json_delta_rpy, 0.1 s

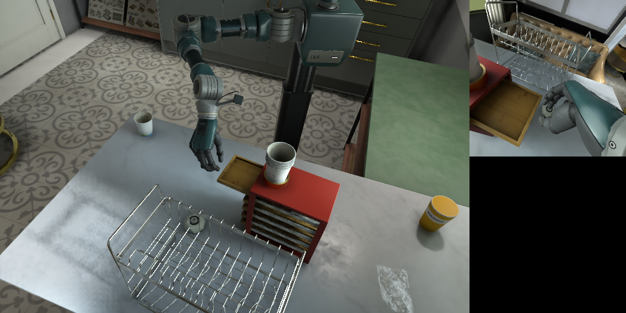R 571 -391 233, 12 32 -94, 89 -45 -4, 22, tips 15 28 125, 24 65 125, 6 65 125, -10 41 66, -21 38 60. Base. Camera 1220 -388 947, -69 5 -73, 3 100 5

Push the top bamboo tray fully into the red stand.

{"arm": {"position": {"x": -1.3, "y": 4.9, "z": -6.9}, "rotation": {"roll": 0.5, "pitch": -1.1, "yaw": 0.0}}}
